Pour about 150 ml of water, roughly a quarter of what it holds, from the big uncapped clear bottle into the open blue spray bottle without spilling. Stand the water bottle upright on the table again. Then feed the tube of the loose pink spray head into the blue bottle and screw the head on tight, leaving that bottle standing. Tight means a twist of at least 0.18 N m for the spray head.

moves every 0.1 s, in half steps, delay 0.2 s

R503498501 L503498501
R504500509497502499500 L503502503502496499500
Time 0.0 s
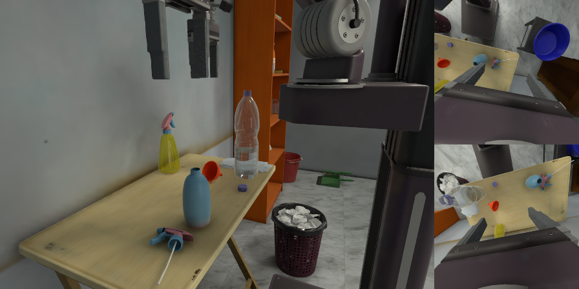C516 R489504445500600500457500410110e551423457 L485503353500600500457500410110e540410374

R507502521493504499500 L505510507505492496500
R513506540488510498500 L507520512509484490500
R520512561481514495500 L510532518513474486500
R527518582475520493500 L512544523520466481500
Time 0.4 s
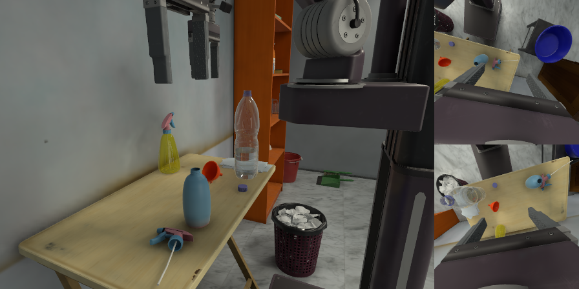C516 R491505449501600495454496411110e552422460 L485505354504600504463505407110e537411373

R531522598468526492500 L512554528523460477500
R535528602465530489500 L512558528526456474500
R537532602462530488500 L513558529526454474500
R539536596460532489500 L512556528526454476500
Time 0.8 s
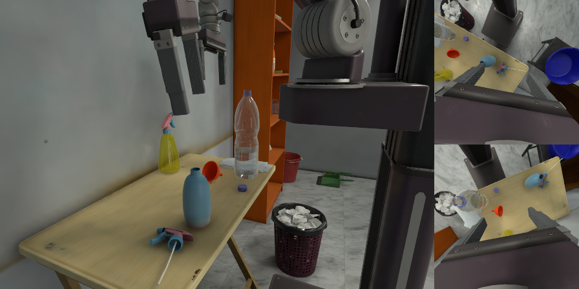C516 R496510468504596473439481423110e552423474 L487516359517596523493524403110e524416366

R541540591458534490500 L513556529526454476500
R543544584458534488500 L510556528525454476500
R543550575458534488500 L510556528525456476500
R545554563458534488500 L509554526526456476500
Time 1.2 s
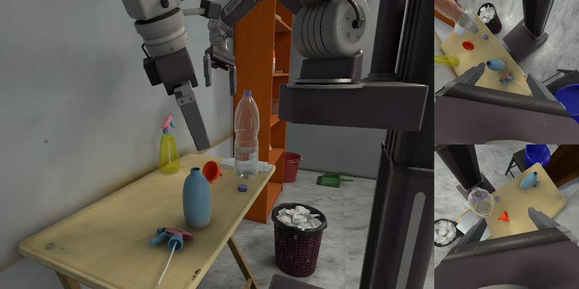C516 R504518488501583444421466449110e550432494 L489529365522585547531540414110e513426356

R545558553458536488500 L509554526526454474500
R543562540456536489500 L507554525524454474500
R544566531456534489500 L507556525525454476500
R545570520458534488500 L505554526525454476500
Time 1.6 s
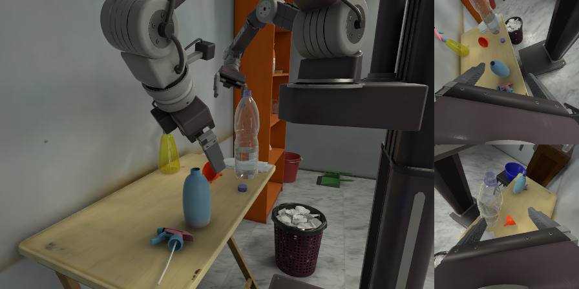C516 R513531499489560421409463484110e552450515 L490541371518570569565545438110e506440344

R545574509458536488500 L504554524526454474500
R545578498458536488500 L503554523526454474500
R545582489458534488500 L502556521524454474500
R546586480458534488500 L501556522524454474500
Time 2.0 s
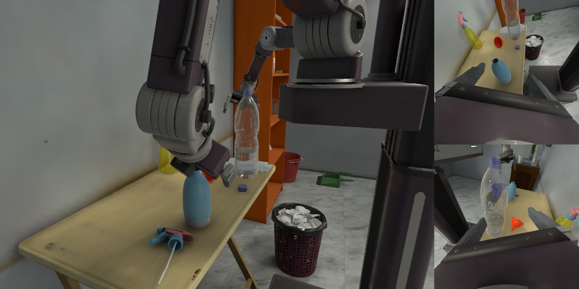C516 R522546502472534410406472519110e560474528 L491553376504552585588538473110e504458333

R545588472458534490500 L501556522525454476500
R542582467463532490500 L502556519525454476500
R535572465468526492500 L501556517524456474500
R527556471477520492500 L500552515522458475500
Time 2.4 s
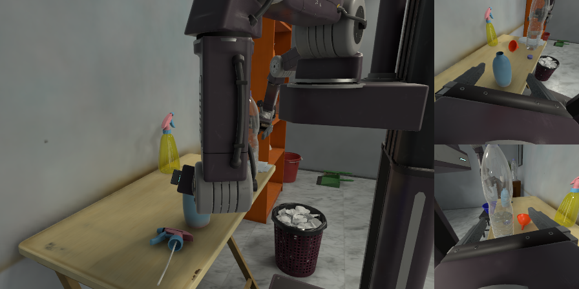C516 R531565497451509413413490548110e573501531 L491565381482536591597522510110e508477324

R517540479486512493500 L499546513519462479500
R510522489492506497500 L500534511514472483500
R505508496497502499500 L499524509510482489500
L500514504504490494500
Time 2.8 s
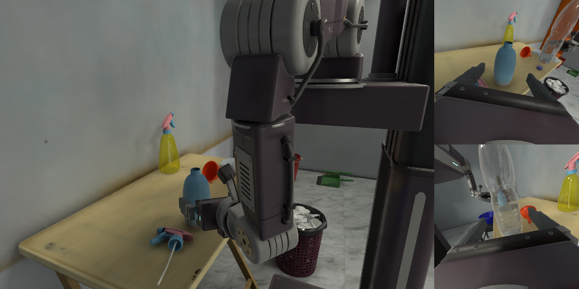C516 R536573492443499418418500557110e579514527 L491575384463527589593503538110e514493321

hold
hold
L500498500500500500500
hold
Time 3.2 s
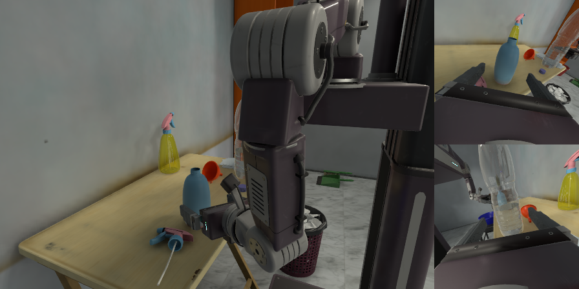C516 R536574492442500418418500558110e580514527 L491577384460526588591500542110e516496320

R499500498 L501500502
R495500493 L497502508
R489498485 L494504516
R479498472 L488506527
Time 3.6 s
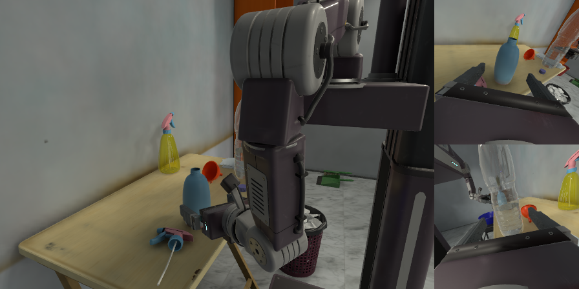C516 R535574491443500418418500557110e579514527 L490577385460526588591500542110e515496321

R473498462 L482510538
R465500450 L476512550
R460500443 L476514556
R461498445 L475514554
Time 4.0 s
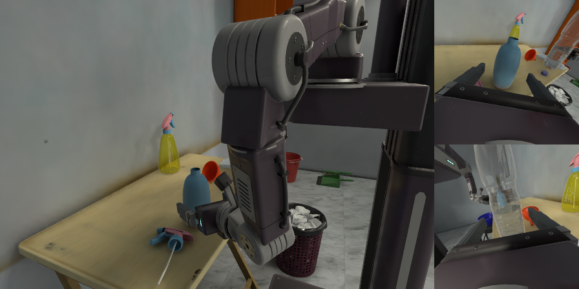C516 R530574483443500418418500557110e573512526 L486579393460526588591500542110e508499326

R466498452 L479514548
R475498463 L485510537
R482498473 L490506526
R488498483 L494502516
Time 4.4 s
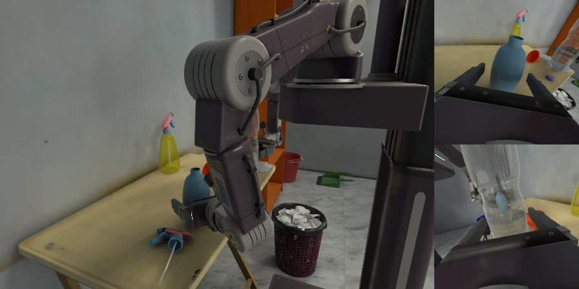C516 R522573473443500418418500557110e564510523 L482582403460526588591500541110e501502336

R495500489 L495502509
R498500496
hold
hold
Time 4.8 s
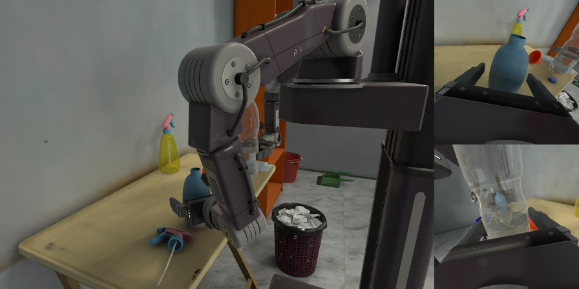C516 R520574470442500418418500558110e562510522 L481583406460526588591500542110e499503338

R502498499
hold
hold
L502496499
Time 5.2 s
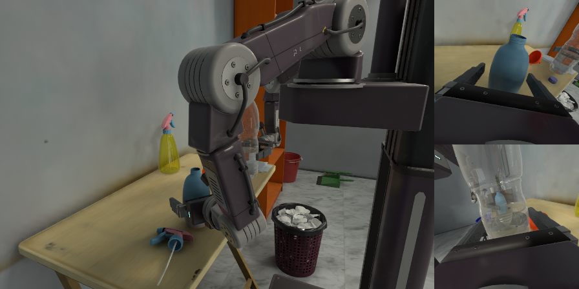C516 R520573470442500418418500558110e562510522 L481583405460526588591500542110e499503338

hold
hold
R502500499500500500493 L503498501500500500493
hold
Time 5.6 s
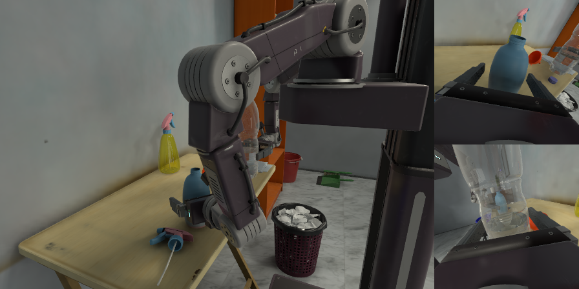C516 R520573470442500418418500558110e562510522 L481583405460526588591500542110e499503338

hold
L500500500500500500493
R501498502500500500493
L502498499500500500493
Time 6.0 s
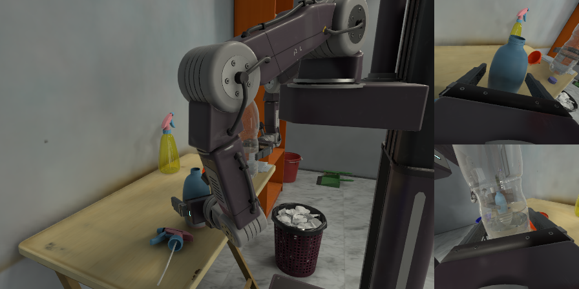C516 R520574470442500418418500558096e562510522 L481583405460526588591500542096e499503338

R502498499500500500493 L502498499
L502498499500500500493
R502498499500500500493
L502500499500500500493
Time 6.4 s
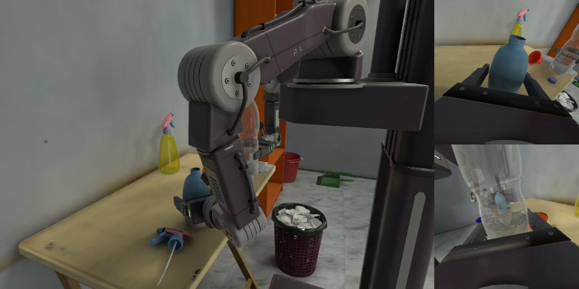C516 R520573470442500418418500558090e562510522 L481583405460526588591500542082e499502338

hold
R502500499500500500493 L500498500501500502493
hold
L503498501500500500493
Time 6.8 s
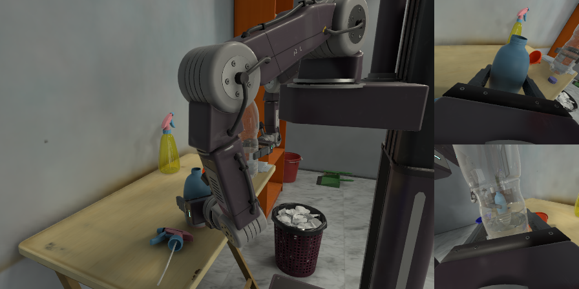C516 R520573470442500418418500558086e562510522 L481583405460526588591500542072e499503338

hold
L502498499500500500493
hold
hold
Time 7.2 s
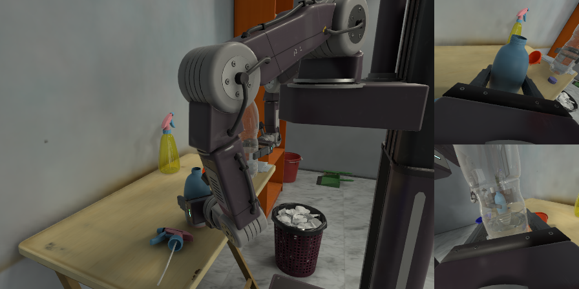C516 R520573470442500418418500558086e562510522 L481583405460526588591500542070e499503338

R502498499 L500498500
R502490499 L501492502
R501480497499498498500 L500484504
R501468493498496496500 L496476517500504500500
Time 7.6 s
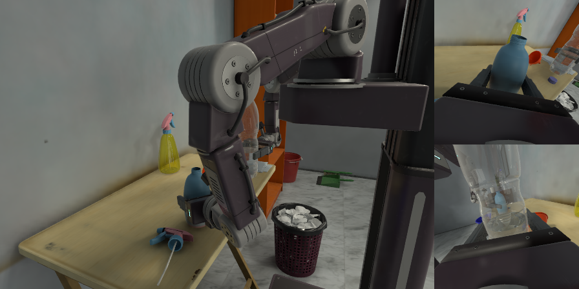C516 R520573470442500418418500558086e562510523 L481582406460526588591500542070e499502338

R503466488496492491500 L491474530500508500500
R505470482495488485500 L486474548501510502500
R505478476494484481500 L481478563501512502500
R505486472494482476500 L478486575500516500500
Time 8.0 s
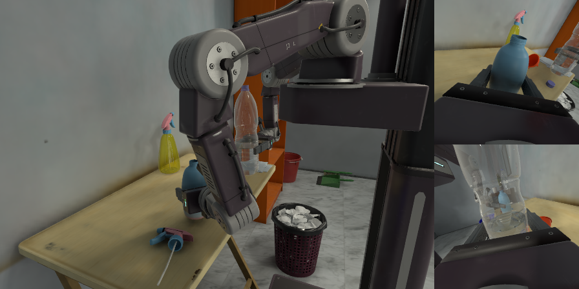C516 R521567468447503415416507553086e558502524 L478577412464526590593500538070e493497344

R504494470493480473500 L475490583500518500500
R506496469493480473500 L474492585501518502500
R506496469493480475500 L474492585501518502500
R507496471493480475500 L473492584500516500500
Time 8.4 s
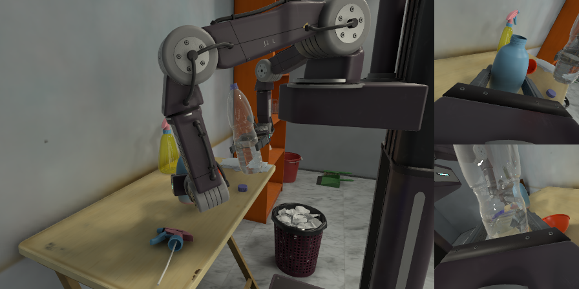C516 R521566462461507408412527539086e551498520 L473575429476526593597500525070e484494364

R506496469493478473500 L474494581500516500500
R506496469493480473500 L478494570501514502500
R506496469493480473500 L482494558501512502500
R508494468493480473500 L487496540500508500500
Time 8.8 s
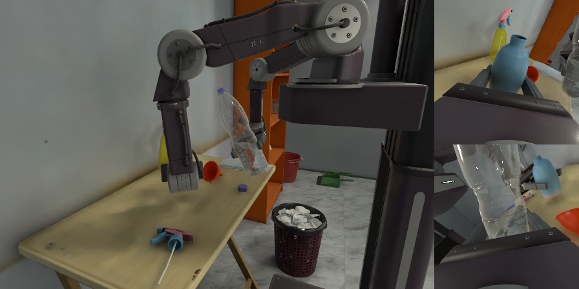C516 R522566455477508403414546524086e544498515 L467574446488526596599500513070e482493380

R508494468493480473500 L493498525500504500500
R507494471493480473500 L498498512500502500500
R505494472493480473500
R506494473494482472500
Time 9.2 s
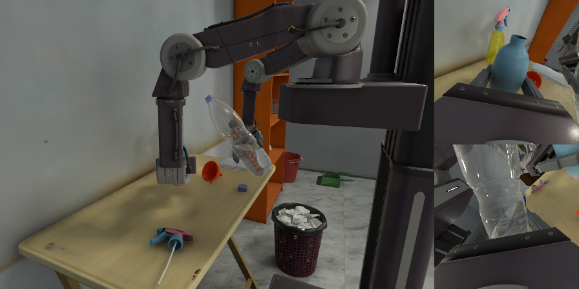C516 R523565449494505400423563508086e539500508 L465573453492526596600500508070e483493386

R507492475494486472500
R510488483496490471500
R510486489499492468500
R511484495501496467500
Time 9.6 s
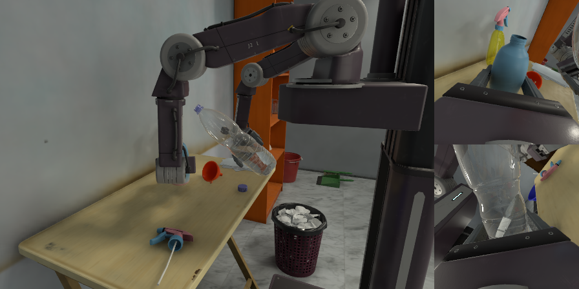C516 R525564444506501400438578497086e536503502 L465573453492526596600500508070e483493386

R513482499501498467500
R511480500502500469500
R511478500503500471500
R509474501503500472500
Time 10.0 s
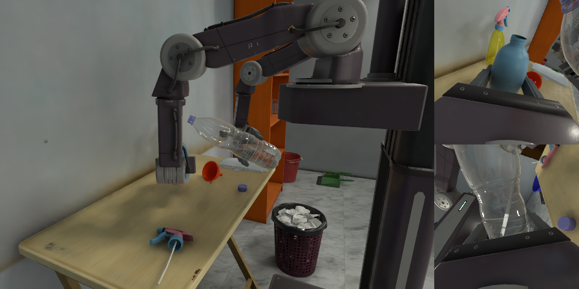C516 R527561443508500400461592496086e535500502 L465573453492526596600500508070e483493386

R506474499502500475500
R504474500501500478500
R504478500501500482500
R503482501502500488500
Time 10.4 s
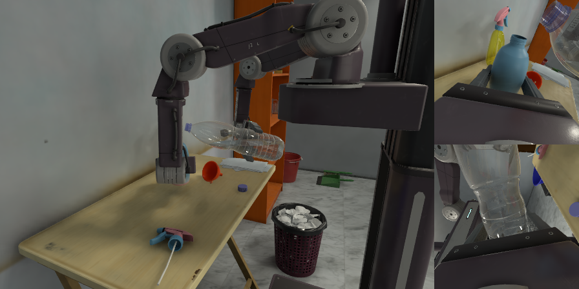C516 R528556443508500400478598498086e534494504 L465573453492526596600500508070e483493386

R502488499499498494500
R502492499
R502496499500500500500
hold
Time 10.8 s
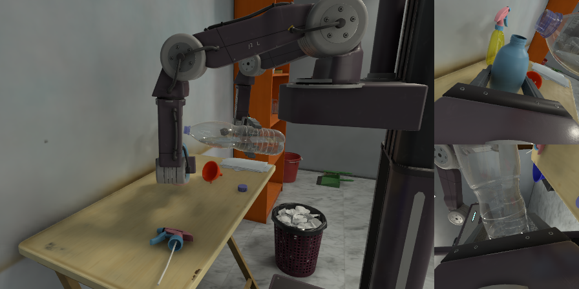C516 R528554443509499400483598498086e534493504 L465574453492526596600500508070e483493386

L502498499
hold
hold
R504496498
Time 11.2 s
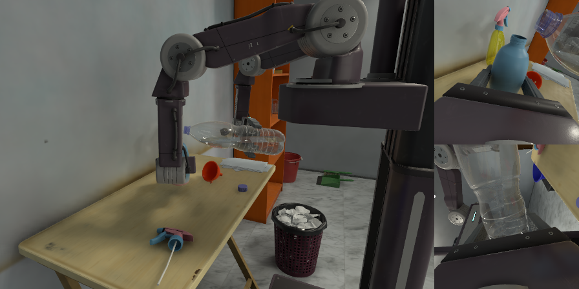C516 R528554443508500400483598498086e534492504 L465573453492526596600500508070e483493386

hold
hold
hold
hold
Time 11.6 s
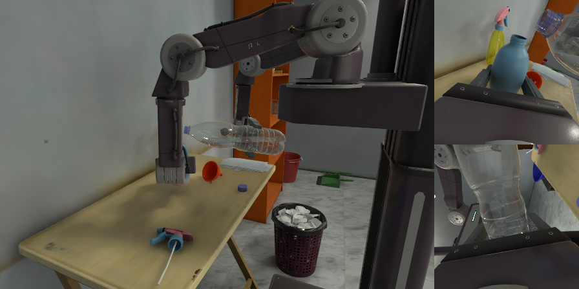C516 R528554443508500400482598498086e534492504 L465574453492526596600500508070e483493386

hold
hold
R504496498
R504494498
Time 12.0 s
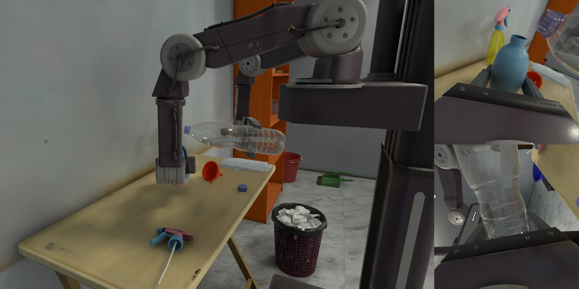C516 R528554443508500400482598498086e534492504 L465574453492526596600500508070e483493386

R502494499501500497500
R500494500
R500492500501500497500
R499492498501500497500
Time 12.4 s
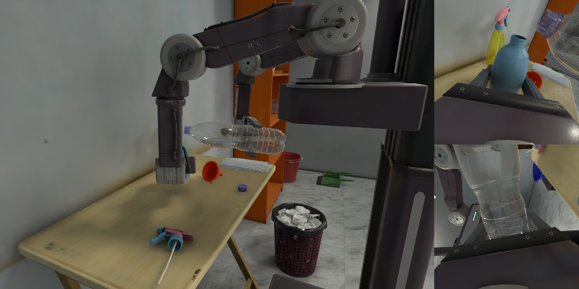C516 R528554443508500400484599499086e534492504 L465574453492526596600500508070e483493386

R501490497500500496500
R501490497
R499490498500500496500
R499488498500500496500
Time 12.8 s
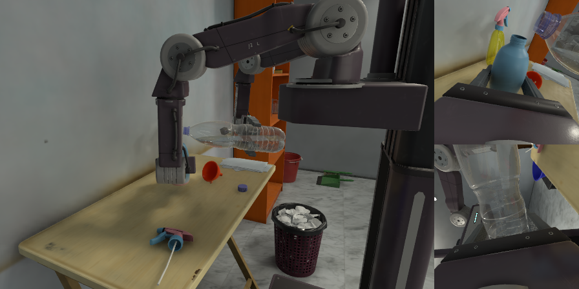C516 R528552443508500400487599499086e533490504 L465574453492526596600500508070e483493386

R499488498500500496500
R498488496500500496500
R498486496499500494500
R499486498500500496500
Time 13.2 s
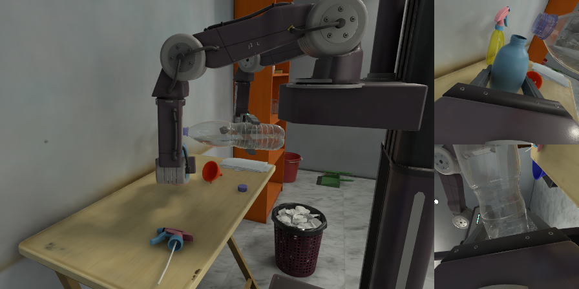C516 R527551442508500400491600499086e533489503 L465574453492526596600500508070e483493386

R499488498500500496500
R499488498500500496500
R499488498500500496500
R499490498501500497500
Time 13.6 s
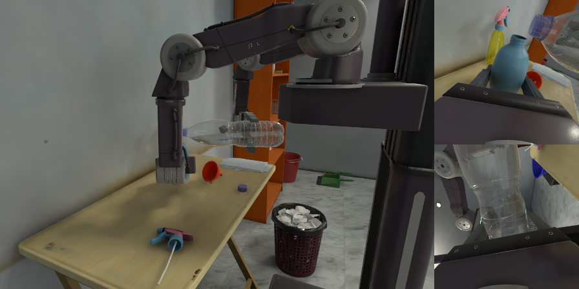C516 R526549442508500400496600499086e532487503 L465574453492526596600500508070e483493386

R499490498501500497500
hold
R502492499
R502492499
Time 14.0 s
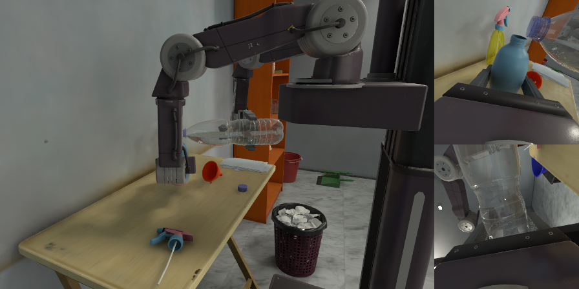C516 R526547442508500400499600500086e532485502 L465574453492526596600500508070e483493386

R500494500500500500500
R500494500
hold
hold
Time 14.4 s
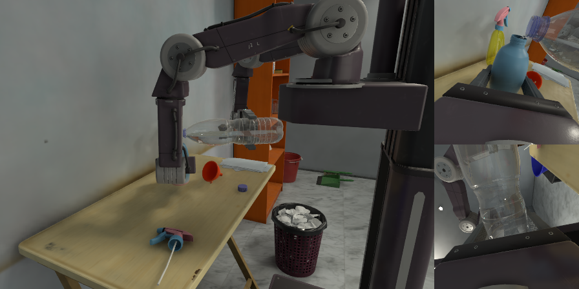C516 R526547442508500400500600500086e532485502 L465574453492526596600500508070e483493386

hold
R503494501
hold
R502494499500500500500
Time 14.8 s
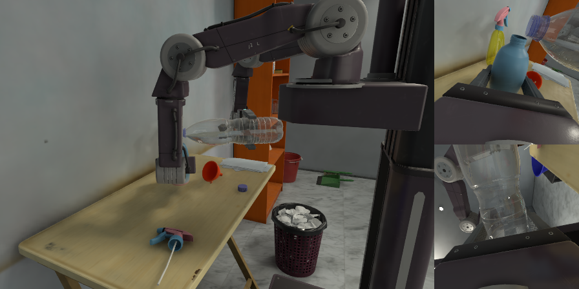C516 R526546442508500400500600500086e532484502 L465574453492526596600500508070e483493386

hold
hold
R502494499
hold
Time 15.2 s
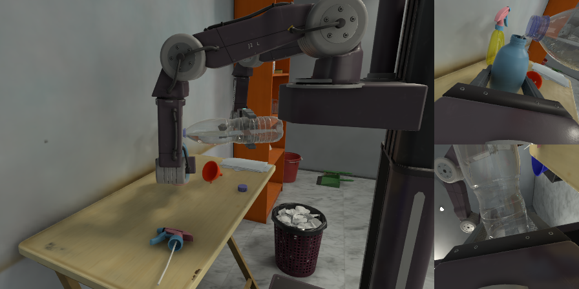C516 R525546442508500400501600500086e532484502 L465574453492526596600500508070e483493386

R503494501501500502500
hold
hold
R504496498500500500500
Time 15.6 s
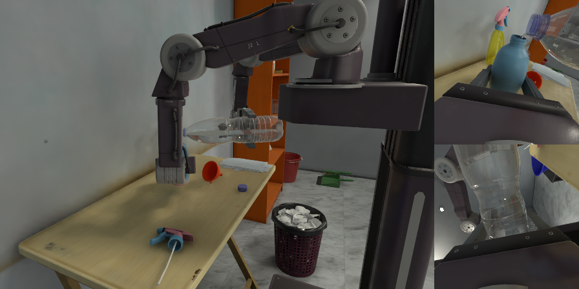C516 R525546442508500400501600500086e532483503 L465574453492526596600500508070e483493386

hold
R502494499
hold
hold
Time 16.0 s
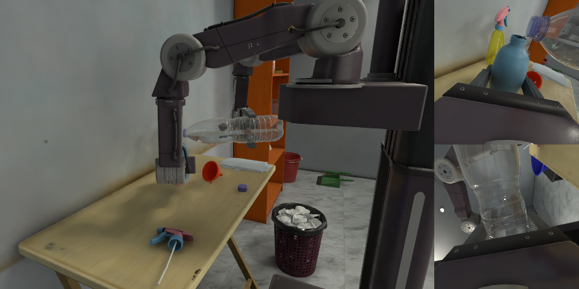C516 R526545442508500400502600500086e532483502 L465574453492526596600500508070e483493386

hold
hold
hold
hold
